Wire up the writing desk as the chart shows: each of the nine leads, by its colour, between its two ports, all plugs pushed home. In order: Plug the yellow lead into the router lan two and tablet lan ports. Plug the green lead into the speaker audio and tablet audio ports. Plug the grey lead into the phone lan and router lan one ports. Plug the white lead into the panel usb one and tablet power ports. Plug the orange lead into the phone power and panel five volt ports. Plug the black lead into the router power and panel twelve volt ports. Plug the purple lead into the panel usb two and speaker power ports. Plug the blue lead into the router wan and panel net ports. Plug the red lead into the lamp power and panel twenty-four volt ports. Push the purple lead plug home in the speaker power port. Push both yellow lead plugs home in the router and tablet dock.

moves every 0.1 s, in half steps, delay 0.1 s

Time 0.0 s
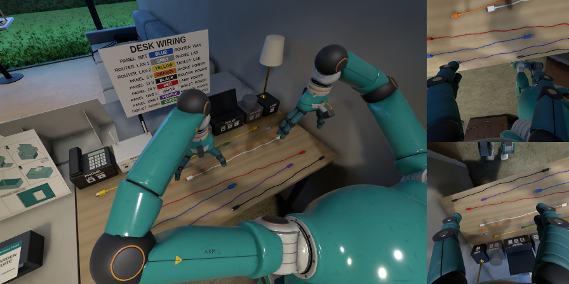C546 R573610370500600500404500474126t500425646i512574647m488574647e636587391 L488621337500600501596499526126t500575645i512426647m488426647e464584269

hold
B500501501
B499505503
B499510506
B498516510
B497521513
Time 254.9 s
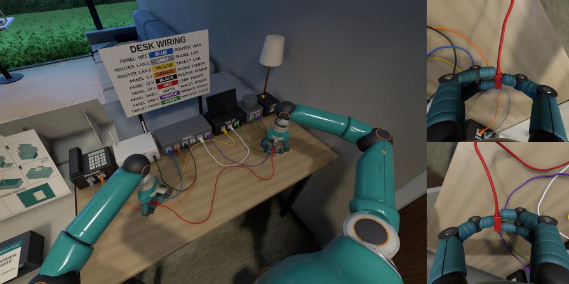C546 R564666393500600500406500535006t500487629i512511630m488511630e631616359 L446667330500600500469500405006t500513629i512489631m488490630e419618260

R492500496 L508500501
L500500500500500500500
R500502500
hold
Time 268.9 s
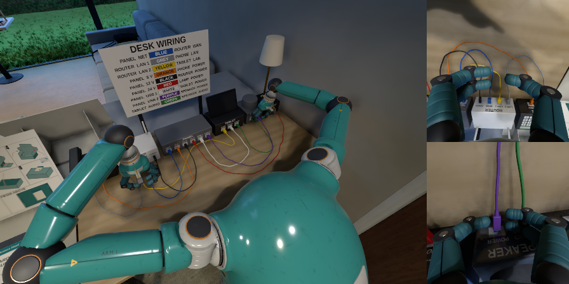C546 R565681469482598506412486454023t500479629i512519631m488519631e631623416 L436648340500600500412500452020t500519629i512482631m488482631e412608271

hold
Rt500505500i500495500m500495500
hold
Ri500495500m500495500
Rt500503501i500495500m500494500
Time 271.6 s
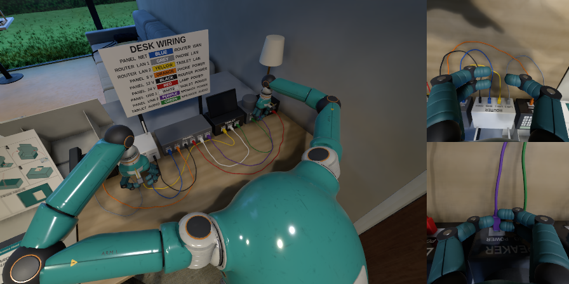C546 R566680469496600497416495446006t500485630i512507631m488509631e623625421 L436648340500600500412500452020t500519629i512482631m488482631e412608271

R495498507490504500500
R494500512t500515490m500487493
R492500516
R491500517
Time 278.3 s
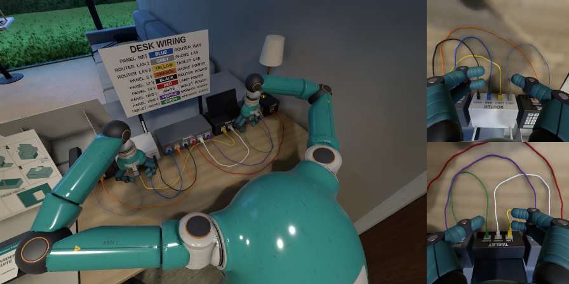C546 R537652418501600500413500450039t500471630i512527631m488527631e609613424 L429653351500600500411500454039t500529630i512474631m488474631e409611279

R436530555501496502500t500504500i500495499m500495500 L448530579t500496501i500505500m500505500
R438530554501496502500t500506500 L448530579501504502500t500493501e497520561
R440530553m500499500 L449530578t500495499i500501499m500501499
R444532549501496502500t500508497i500496498m500497498 L451530574501504502500t500492497i500504498m500504498
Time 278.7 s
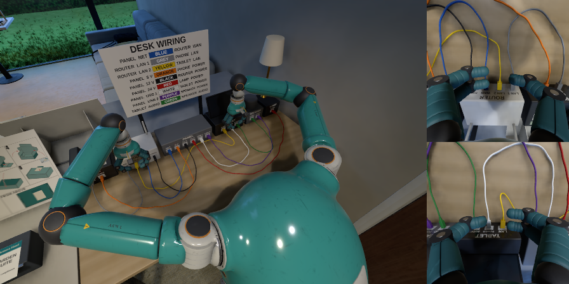C546 R523658430500600499415500448029t500475629i512521630m488522631e596618427 L417659368501600499410500456028t500525630i512479631m488479631e408617293

R459536542t500501500i500499500m500499500 L461536561501504502500t500501500i500501500m500501500
R473536534501498502500t500503499i500496499m500495499 L470540546t500497499i500505499m500505499
R486530524t500499502i500501501m500500501 L481534530t500501501i500499501m500499501
R491522515t500503499i500498499m500498499 L488526520t500497499i500502499m500502499
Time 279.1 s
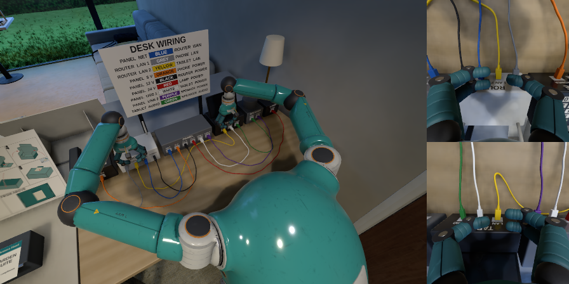C546 R515666439500600499416500446023t500479628i512518630m488519630e587622428 L410667380501600499409500458023t500521628i512482630m488482630e409622305

R495512507t500500501i500502501m500502501 L496514511t500500501i500498501m500498501
hold
Lm500498501
hold
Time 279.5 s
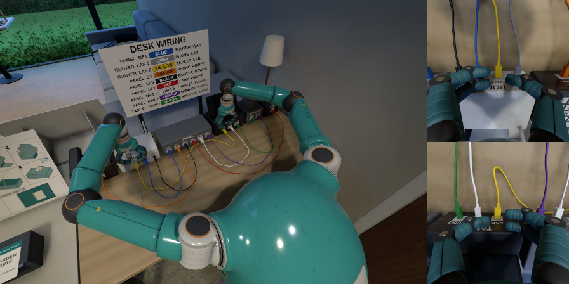C546 R514668440500600499416500446023t500479629i512519630m488520631e586624428 L409670382500600499409500458023t500521629i512480630m488481630e409624308

R501502502 L500502500
R500516503e500498500 L498516501
R498530504 L498530504500502500500
R497538502 L498540504
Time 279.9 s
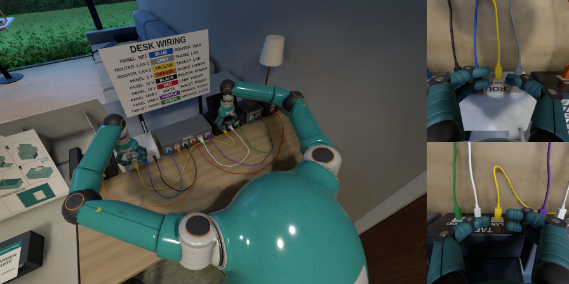C546 R514670440500600500416500446024t500479629i512520630m488520631e586624428 L409672382500600500409500458024t500521629i512480630m488480631e409624308

R498542501 L498542504
R498534501 L500532503
R500524500 L500522500
R500512500 L500512500
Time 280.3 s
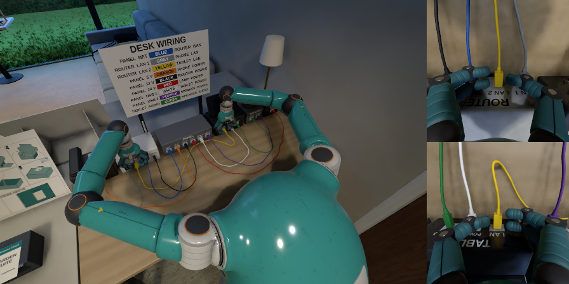C546 R513678441500600500416500446024t500479629i512520630m488520631e587627429 L408680383500600500409500459024t500521629i512480630m488480631e409627308

hold
hold
Rt500505500i500496500m500496500 Lt500496500i500504500m500504500
Ri500495500m500495500 L499506498t500495500i500505500m500505500
Rt500505500i500495500m500495500
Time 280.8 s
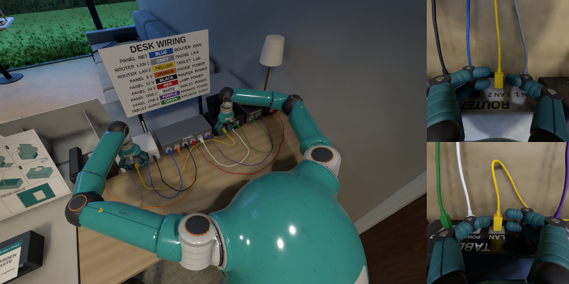C546 R513679441500600500416500446020t500481629i512518631m488519631e587628429 L408680383500600500409500459021t500519629i512481631m488482630e409628308

Rt500503500i500495500m500495500 Lt500496500i500505500m500505500
Rt500503500i500495500m500495500 Li500505500m500505500
Ri500495500m500495500 Lt500497500i500505500m500505500
Rt500503500i500495500m500495500 Lt500497500i500505500m500505500
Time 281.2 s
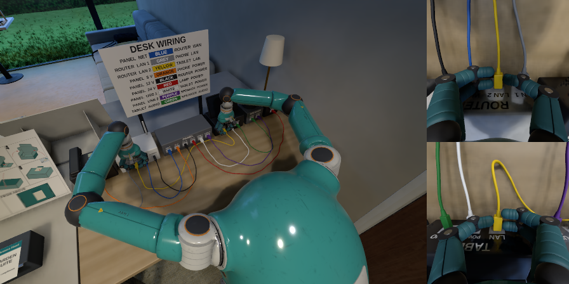C546 R513679441500600500416500446010t500485630i512512631m488513631e587628429 L408680383500600500409500459012t500516629i512487631m488487630e409628308

R498500501t500498500i500495500m500500499 L501504502t500501500i500505500m500502500
R498500504i500495500 L498506504t500502500i500505500m500499500
R496502508t500500499i500498500m500498499 L498506507i500505500m500499500
R495502509t500505498i500499499m500495499 L496504508500498500500t500497499i500501499m500502499
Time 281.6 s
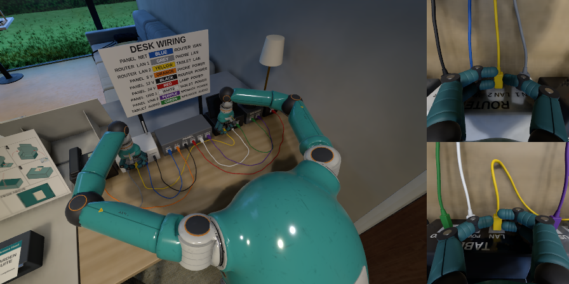C546 R513679441500600500416500446009t500484630i512507631m488513630e586628429 L408680383500600500409500459009t500516629i512493631m488488630e409628308

R495502509502500499500m500496499 L495504509t500495498m500503499
hold
Ri500499499m500496498 Lt500496499i500502499
R500502503t500504498i500498499m500495498 L497504502t500497499
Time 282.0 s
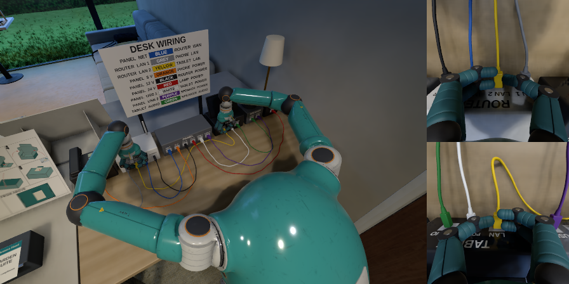C546 R513679442500600500416500446006t500486629i512507630m488512631e585628428 L408680383500600500409500458008t500515629i512491630m488488630e409628309

R500502500t500505498 L498504501i500503498
R502504499t500506497i500497498m500494497 L500506500
hold
Rt500507496m500492496
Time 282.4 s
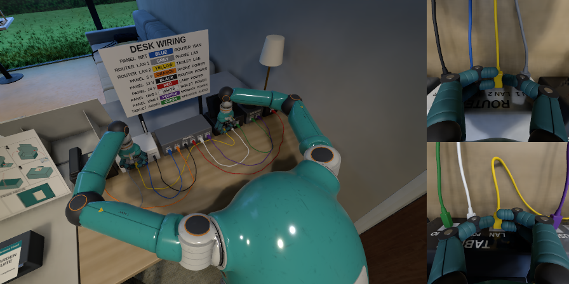C546 R513679442500600501416500446006t500486630i512506629m488512631e586628429 L408680383500600501409500458007t500515629i512493629m488488630e409628308

Li500500501m500503499
Rt500505497i500498499m500493497 Lt500498499i500500501
Rt500502499i500499500m500498499 Lt500499500m500501500
Rt500499500i500501500m500501500 Lt500501500i500499500m500499500
Rt500498500i500503500m500502500 Lt500502500i500497500m500497500
Rt500496500i500504500m500504500 Lt500504500i500496500m500496500
Rt500495500i500505500m500505500 Lt500505500i500494500m500495500
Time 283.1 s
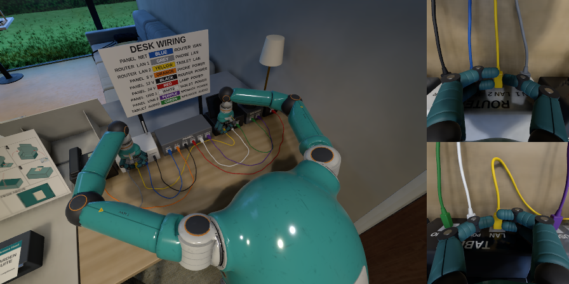C546 R513679442500600500416500446008t500485629i512507629m488513631e586628429 L408680383500600500409500458008t500516629i512493628m488487630e409628308

R498500501t500493500i500512501m500508500 Lt500508501i500486501m500491501
Rt500495500m500505500 Lt500508501i500485502m500491501
Rt500497500 Lt500507501i500491502m500491501
Ri500504501 Li500497501
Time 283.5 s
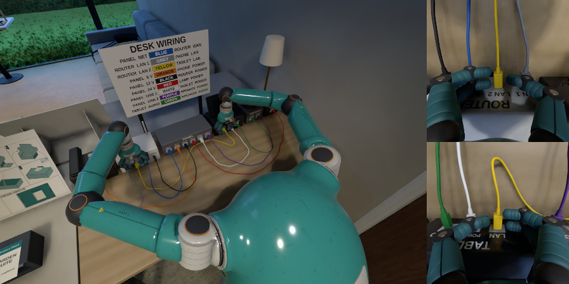C546 R513679442500600500416500446023t500479629i512517630m488520631e586628429 L408681383500600500409500458024t500522629i512480630m488481629e409628308

Lt500504502m500494502
Li500501500
R500498500i500501500 L499502498
R502484499t500501500 L500486497m500497502
R502468496 L502466493t500501501m500498502
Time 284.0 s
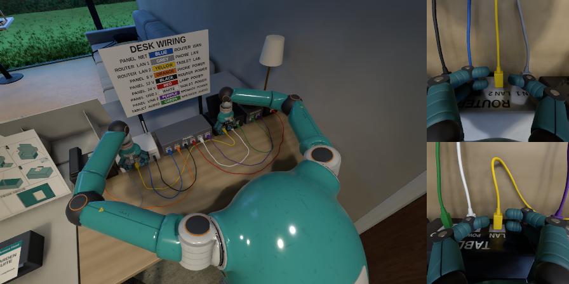C546 R513679442500600500416500446025t500478629i512520631m488520631e586628429 L408680383500600500409500458029t500525629i512479630m488477630e409628308

R509450483 L510442480t500497500m500503500
R519440470 L522428463500498500500t500495499m500504499
R537440456500502500500e513484500 L537434443m500504499e495462451
R553448448500504500500e553468494 L547446427500496500500e496462437
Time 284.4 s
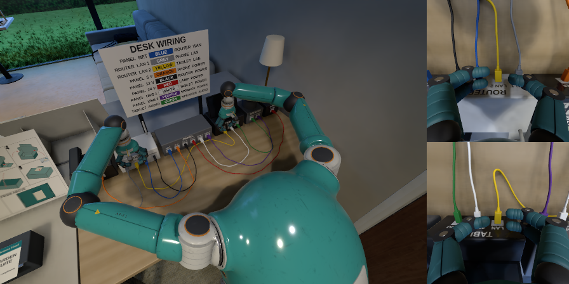C546 R515669438500600500416500446024t500479629i512520630m488520631e588624428 L411669379500600500410500457028t500524630i512480630m488477631e408623305

R564456442498504501500 L553456418499496498500e497468428
R567458440497504500500 L555460414499496498500
R566458441499504498500 L555462414499496498500
R562462443499504498500 L554464417499496498500
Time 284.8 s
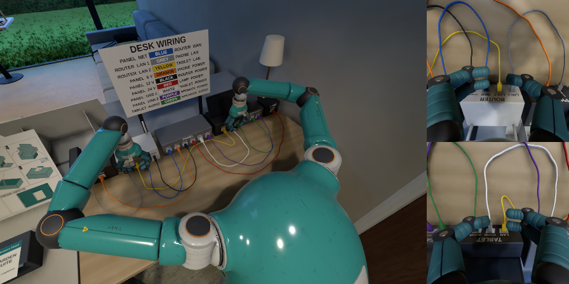C546 R528658426500600501414500449024t500479629i512520630m488520631e601617427 L421659362499600501411500455025t500522630i512480630m488479631e408616289

R558464447497504500500 L551464422499496498500
R551468455497504500500 L547468430
R541474465 L538476445498498497500
R530482474499502498500 L526482459
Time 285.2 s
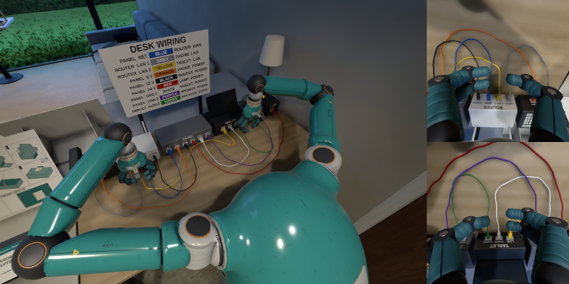C546 R541651414500600500413500451024t500479629i512520630m488520631e612613423 L432651345499600501412500453025t500522630i512480630m488479631e410610275

R515492486 L514490479
R503498495
hold
hold
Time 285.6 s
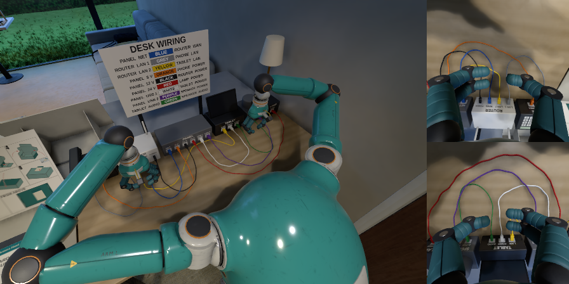C546 R545648411500600500412500452024t500479629i512520630m488520631e616611422 L436649339500600500412500452025t500522630i512480630m488479631e412609271

hold
hold
hold
hold
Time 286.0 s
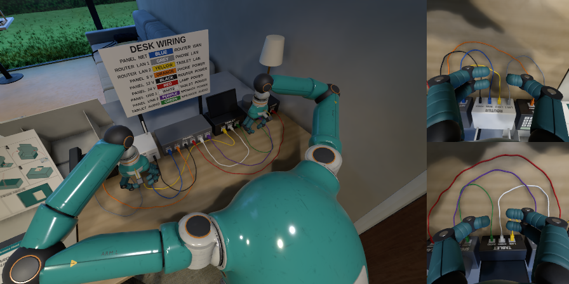C546 R545648411500600500412500452024t500479629i512520630m488520631e615611422 L436649340500600500412500452025t500522630i512480630m488479631e412609271

hold
hold
hold
hold
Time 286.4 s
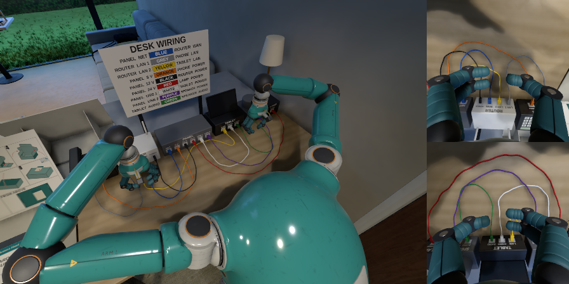C546 R545648411500600500412500452024t500479629i512520630m488520631e615611422 L436649340500600500412500452025t500522630i512480630m488479631e412609271

done
